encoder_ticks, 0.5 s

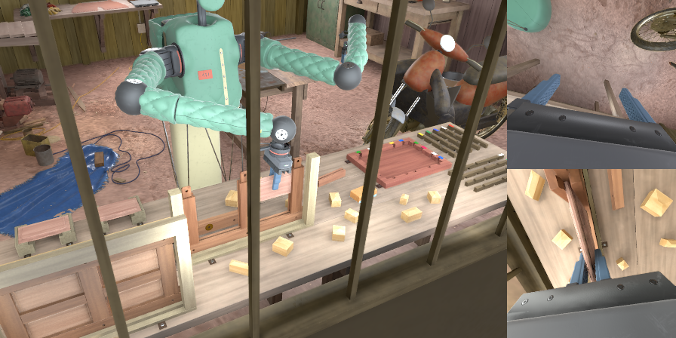R joints 100 30 -104 85 96 -87 -32, 889 -136 201, -2 -12 -99, -100 9 1, 13. L joints 88 15 79 124 86 101 41, 247 768 282, 0 0 -100, 0 100 0, 110. Torso joints 661. Base. Camera 1906 -812 1038, -73 43 -54, 51 86 0
3184,2392,859,3010,3136,1057,1683,13,3044,2221,2946,3459,3023,3202,2510,110,661,0,0,2048

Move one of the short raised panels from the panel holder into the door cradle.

3132,2386,839,3003,3097,1108,1690,0,3042,2221,2950,3460,3027,3200,2510,110,665,0,0,2048
